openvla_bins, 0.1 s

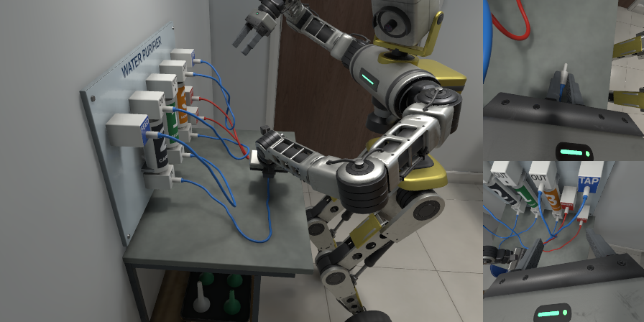R -3 -362 1029, -64 73 23, -33 -53 78, 82. L 87 38 1025, 6 38 92, 99 8 -10, 13. Base. Camera 616, 1 -83 -55

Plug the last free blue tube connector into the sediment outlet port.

128 128 128 128 128 128 191 128 125 124 128 127 127 0 128 128 128
